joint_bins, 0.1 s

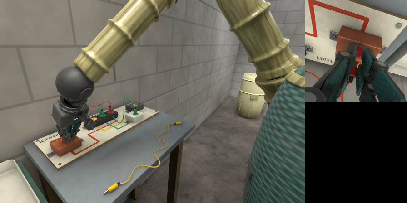R joints 147 -8 36 103 -66 -39 97, 763 115 926, 52 -12 -85, 22 98 0, 12. Torso joints 475. Camera 316 399 1221, 39 -85 -36, -91 -42 2

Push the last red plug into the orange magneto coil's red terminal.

128 127 127 128 128 129 129 0 128
